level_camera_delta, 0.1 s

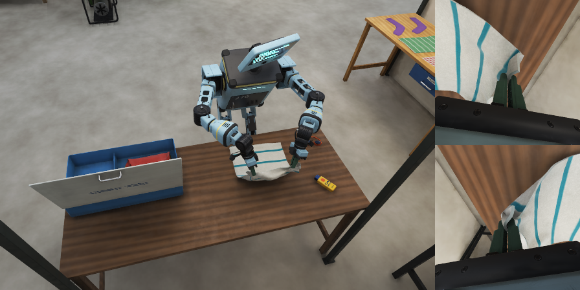R 230 1284 926, 32 92 -24, -19 31 93, 4. L 455 1286 982, -17 92 -35, 27 -30 -92, 5. Base. Camera 1488, 2 75 66, 100 -3 0

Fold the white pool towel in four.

R495494521502501501496 L498494520502502501498 B500500500
